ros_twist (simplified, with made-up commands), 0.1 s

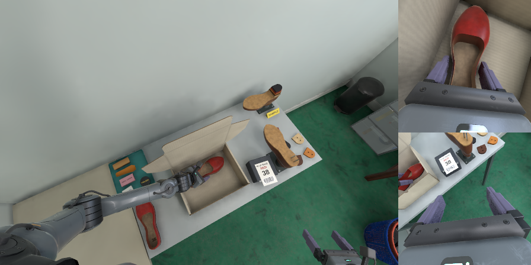R 289 -406 1078, 62 23 -75, 31 -95 -4, 94. L 404 69 826, 51 -31 -80, -53 -85 -1, 67. Base. Head 20 66. Camera 216 20 1791, 38 14 -91, 34 -94 0

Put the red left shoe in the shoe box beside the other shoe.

right_twist: {linear: {x: 0.000, y: 0.000, z: 0.000}, angular: {x: 0.00, y: 0.00, z: 0.00}}
right_gripper: {position: 0.094}
left_twist: {linear: {x: -0.004, y: 0.009, z: 0.100}, angular: {x: 0.00, y: 0.00, z: 0.00}}
left_gripper: {position: 0.067}
cmd_vel: {linear: {x: 0.000, y: 0.000}, angular: {z: 0.00}}
head: {pan: 0.00, tilt: 0.00}
